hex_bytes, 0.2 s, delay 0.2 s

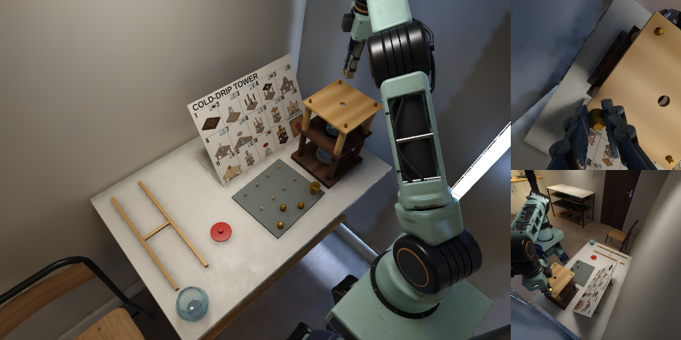R 289 593 835, 0 100 1, 1 1 -100, 18. Base. Camera 914, 1 80 60, 100 -1 0

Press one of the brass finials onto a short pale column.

7E47F4817800800800EB0800800800
